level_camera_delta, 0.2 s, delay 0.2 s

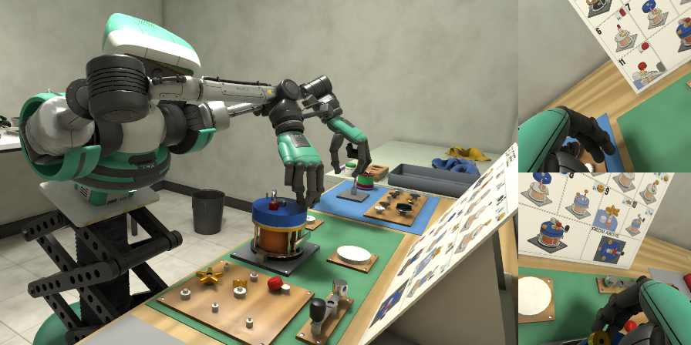R 104 240 725, 0 100 1, 37 1 -93, 14, tips 15 32 123, 24 61 125, 6 60 124, -10 42 57, -22 42 51. L 235 224 932, 0 100 0, -89 0 45, 29, tips 15 -24 124, 24 -69 125, 6 -69 125, -10 -40 66, -22 -40 59. Base. Camera 356, 1 25 97, 100 -5 0

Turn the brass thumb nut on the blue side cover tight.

R501500499499586501487t502507497i499496498m500496499r500500500l500500500 L500500500500500500501t500501501i500500500m499500501r500500500l501500499 B500500500
